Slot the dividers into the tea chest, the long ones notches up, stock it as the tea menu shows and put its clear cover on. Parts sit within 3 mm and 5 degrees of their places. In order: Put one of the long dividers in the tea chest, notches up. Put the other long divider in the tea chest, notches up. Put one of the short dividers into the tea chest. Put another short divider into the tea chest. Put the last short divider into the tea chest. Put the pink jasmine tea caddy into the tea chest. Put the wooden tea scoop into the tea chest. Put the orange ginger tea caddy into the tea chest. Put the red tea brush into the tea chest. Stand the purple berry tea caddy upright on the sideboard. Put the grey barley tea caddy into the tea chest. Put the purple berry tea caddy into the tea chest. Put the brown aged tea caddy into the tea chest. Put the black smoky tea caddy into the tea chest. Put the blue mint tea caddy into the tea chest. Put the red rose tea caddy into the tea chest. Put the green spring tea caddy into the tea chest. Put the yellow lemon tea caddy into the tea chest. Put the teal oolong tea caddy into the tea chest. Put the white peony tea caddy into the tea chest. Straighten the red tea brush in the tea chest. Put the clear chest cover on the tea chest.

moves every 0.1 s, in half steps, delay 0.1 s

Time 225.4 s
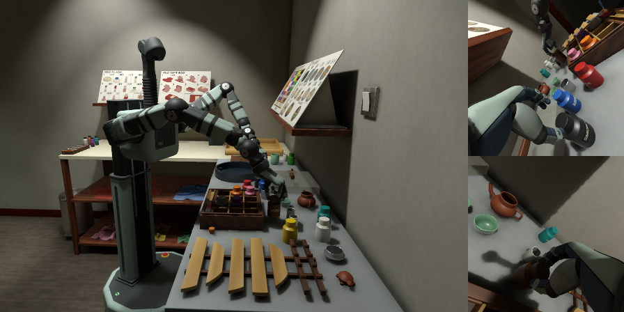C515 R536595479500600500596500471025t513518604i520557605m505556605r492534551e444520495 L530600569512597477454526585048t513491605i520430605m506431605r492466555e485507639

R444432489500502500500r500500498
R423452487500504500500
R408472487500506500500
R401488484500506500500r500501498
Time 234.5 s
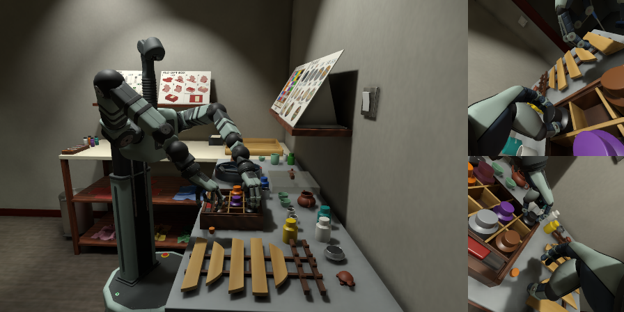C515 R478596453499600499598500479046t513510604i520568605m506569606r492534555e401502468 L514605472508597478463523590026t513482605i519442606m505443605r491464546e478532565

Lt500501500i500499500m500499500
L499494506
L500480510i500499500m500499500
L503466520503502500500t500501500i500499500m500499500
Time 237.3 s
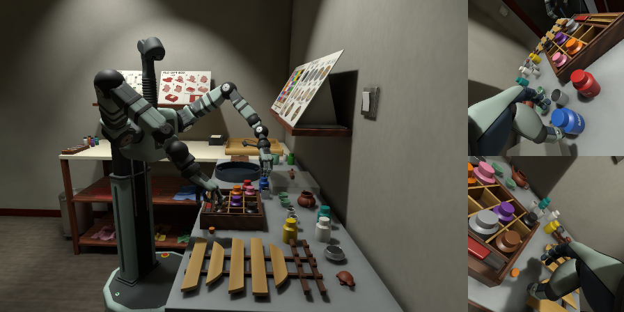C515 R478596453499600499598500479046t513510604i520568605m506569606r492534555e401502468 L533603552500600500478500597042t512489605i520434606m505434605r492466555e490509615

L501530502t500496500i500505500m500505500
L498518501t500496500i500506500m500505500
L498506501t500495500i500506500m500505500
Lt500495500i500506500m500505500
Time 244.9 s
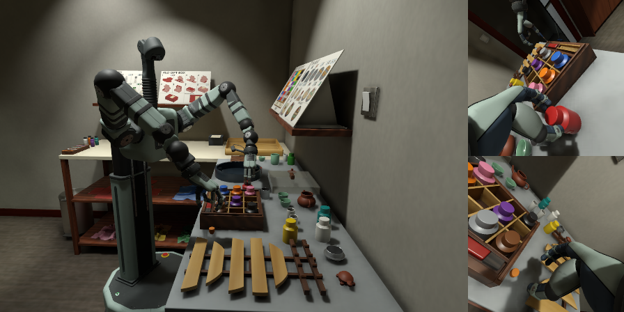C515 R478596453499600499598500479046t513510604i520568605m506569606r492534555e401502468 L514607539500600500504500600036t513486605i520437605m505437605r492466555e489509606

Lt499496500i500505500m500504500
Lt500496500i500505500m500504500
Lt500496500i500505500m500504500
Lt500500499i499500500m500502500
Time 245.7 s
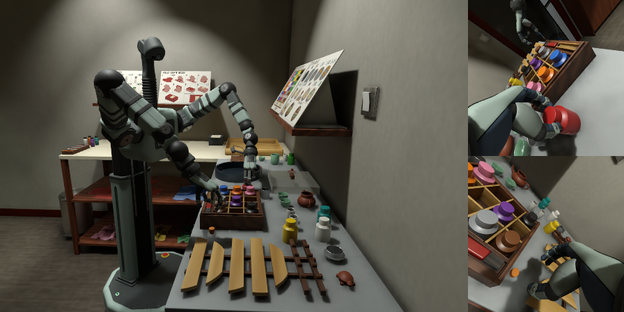C515 R478596453499600499598500479046t513510604i520568605m506569606r492534555e401502468 L514607540500600500504500600026t513480604i520442606m506442605r492466554e488507606

L497428502t501485496i499509498m499508497
L494414499r500500498
L486412485500508500500r500500498
L475420466500516500500
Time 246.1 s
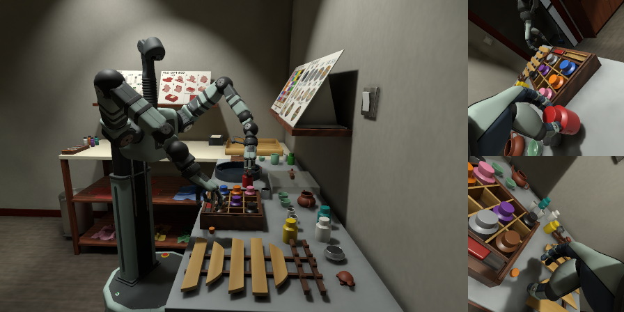C515 R478596453499600499598500479046t513510604i520568605m506569606r492534555e401502468 L513591539500600500504500600025t513480604i520443606m505442605r492466552e482499609

L460446443500526500500r500500498
L448472424500534500500
L443490417501538502500r500499498
L442496416500540500500
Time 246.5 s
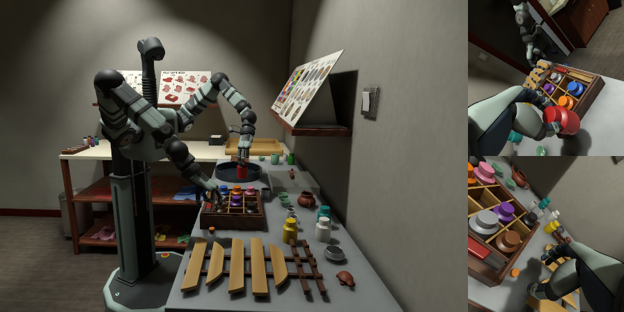C515 R478596453499600499598500479046t513510604i520568605m506569606r492534555e401502468 L504581525500600500525500597025t513480604i520443606m505442605r492466549e479499600

L442500419500540500500
L440504420500538500500t500486497r500499499
L449520428500534500500
L459536441500528500500
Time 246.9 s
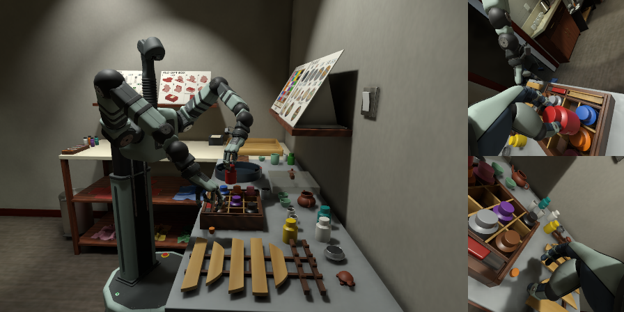C515 R478596453499600499598500479046t513510604i520568605m506569606r492534555e401502468 L492582507500600501552500585025t512480604i520443606m505442605r492465548e479507584

L475546466498516501500
L489544488498506501500
L496526501
L498506504499500498500
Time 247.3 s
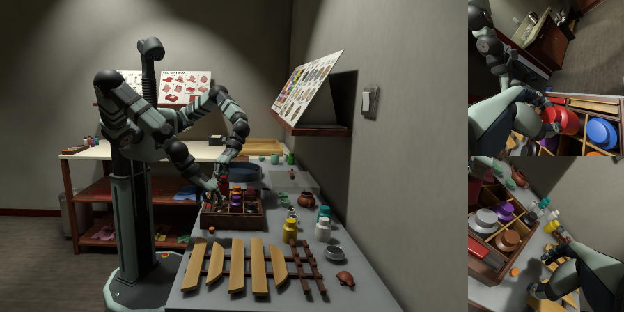C515 R478596453499600499598500479046t513510604i520568605m506569606r492534555e401502468 L488591500499600501561500579025t512481605i520443605m505442605r492464548e480514578

hold
L500498503
hold
hold
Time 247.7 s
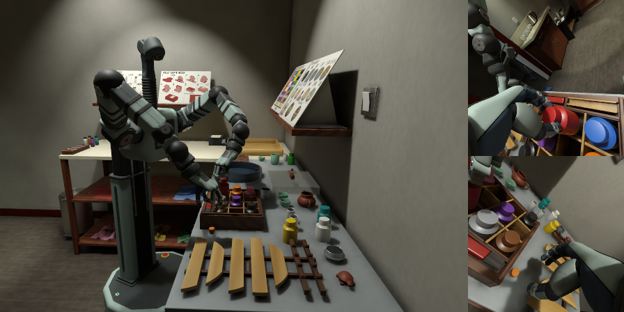C515 R478596453499600499598500479046t513510604i520568605m506569606r492534555e401502468 L487592500500600500561500579025t512481605i520443605m505442605r492464548e479513578

hold
L501498504
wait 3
L496502501501500502500
L493506500
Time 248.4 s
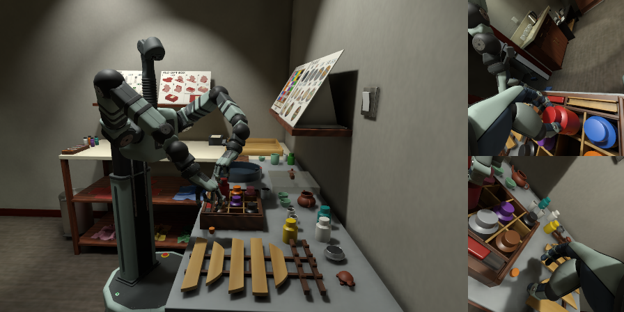C515 R478596453499600499598500479046t513510604i520568605m506569606r492534555e401502468 L488592500499600501561500579025t512481605i520443605m505442605r492464548e480514578

L496512501501500502500
L497518502t502485496r500499499
L500526503
L500534503
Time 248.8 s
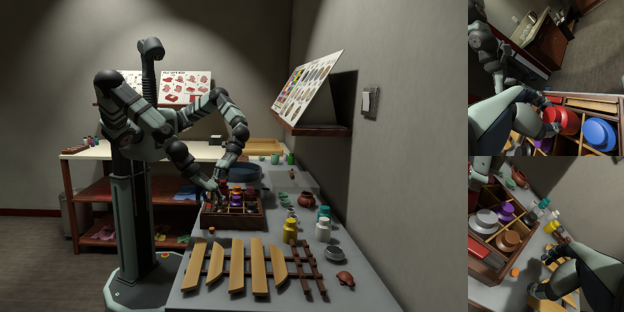C515 R478596453499600499598500479046t513510604i520568605m506569606r492534555e401502468 L487595500498600502561500579025t512481605i520443605m505442605r492464547e480516577

L500536503
L498536504
L498526504
L498516504
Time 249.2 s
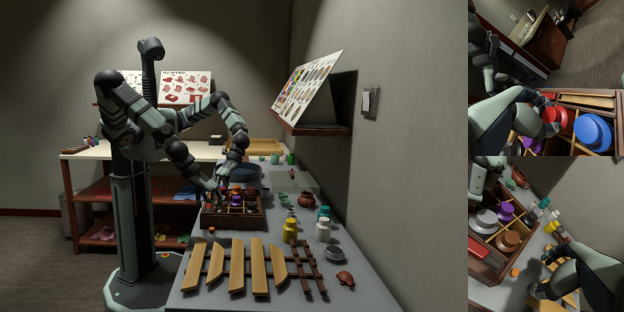C515 R478596453499600499598500479046t513510604i520568605m506569606r492534555e401502468 L487603500498600502561500579025t512480604i520443605m505442605r492463547e481520575

L498506501
hold
hold
hold
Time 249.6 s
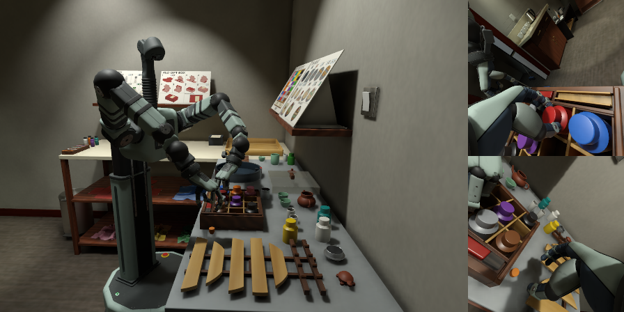C515 R478596453499600499598500479046t513510604i520568605m506569606r492534555e401502468 L487605500498600502561500579025t512481604i520443605m505443605r492463547e481521575

hold
L500500503t501492499i500504499m500503499
L500502503t500499500i500501500m500501500
L498500504t500501500i500499500m500499500
L498496504
L502478506t500500499i500499500m500499500
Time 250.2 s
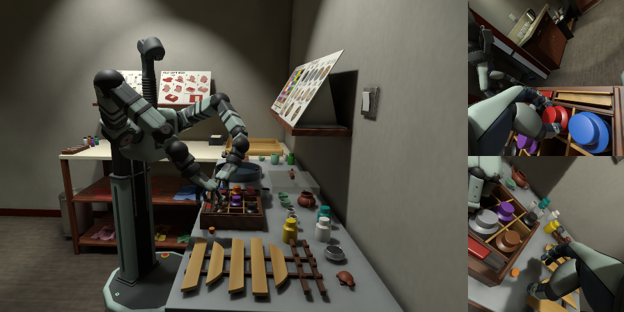C515 R478596453499600499598500479046t513510604i520568605m506569606r492534555e401502468 L487605500498600501561500579028t512483605i520442606m505442605r492463547e481521575

L505458514500496500500t500501500i500498500m500498500
L520450540498484501500t500505500i500495500m500495500
L537456570497474502500t500507500i500491500m500492500r500501504e514450569
L549472589496466501500t501507500i500490500m500491500e518454581
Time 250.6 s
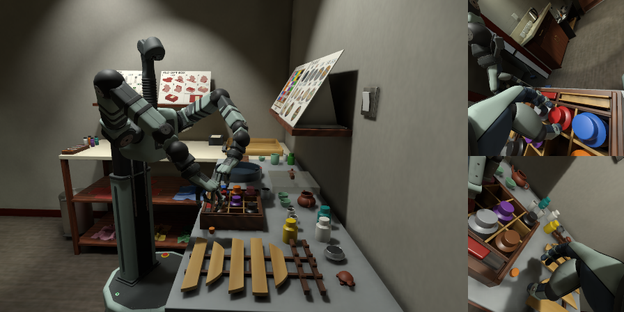C515 R478596453499600499598500479046t513510604i520568605m506569606r492534555e401502468 L490597505498600501554500584035t512485604i520438606m505438605r492463547e482512584

L553490595496462501500r500501504
L555498597497462502500i500497500r500501504
L556500595497462502500r500501504
L555500597496462501500r500501504
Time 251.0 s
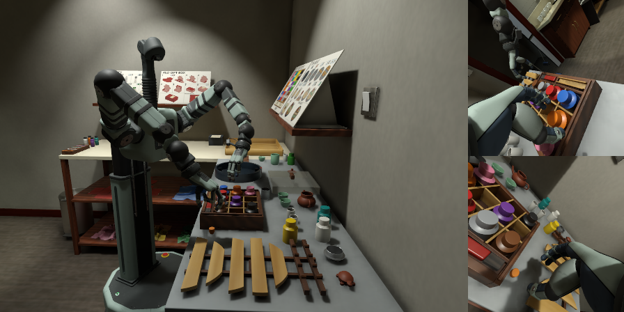C515 R478596453499600499598500479046t513510604i520568605m506569606r492534555e401502468 L502595525497600497529504596048t513491604i520430606m505430605r492465553e485504601

L555500597496462501500
L555498597496462501500
L555498597497462500500
L555498597497462500500
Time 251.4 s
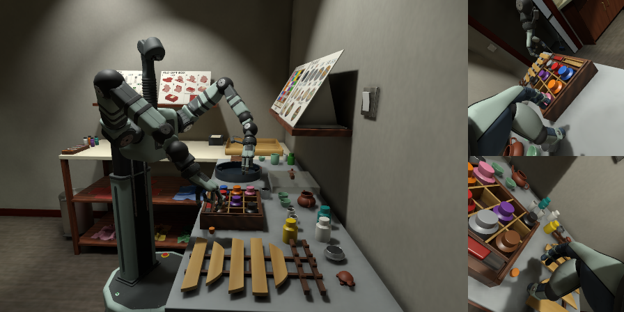C515 R478596453499600499598500479046t513510604i520568605m506569606r492534555e401502468 L514595546498600493501507600048t513491604i520430606m505430605r492466556e485502618

L555500597496462498500
L555500597496462498500
L553500595497462500500
L553498595496462498500
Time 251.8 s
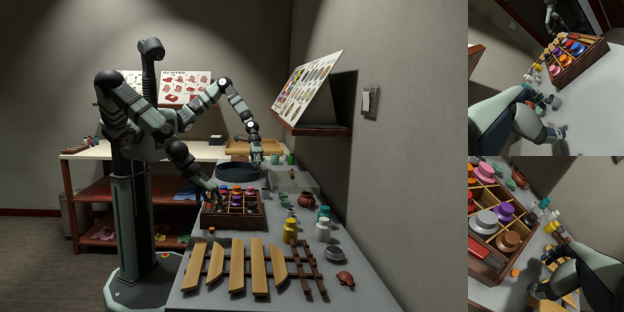C515 R478596453499600499598500479046t513510604i520568605m506569606r492534555e401502468 L526595566501599490472510596048t513491604i520430606m505430605r492466556e483502633

L553498595496462498500
L553500595496462498500e489514556
L555500594498462497500e490514550
L553498595498462497500
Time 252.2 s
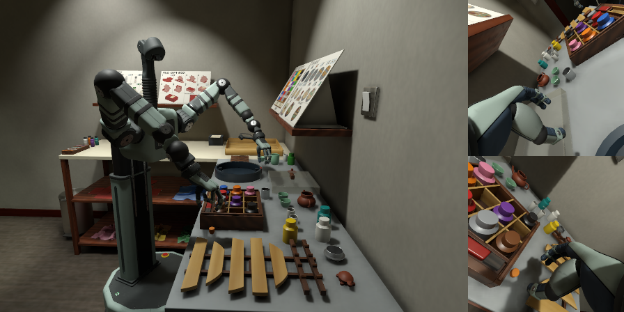C515 R478596453499600499598500479046t513510604i520568605m506569606r492534555e401502468 L538595586506599488447513583048t513491604i520430606m505430605r492466556e480504645

L552498593498462497500
L552500593498462497500
L553500595498462497500
L554498592498462497500
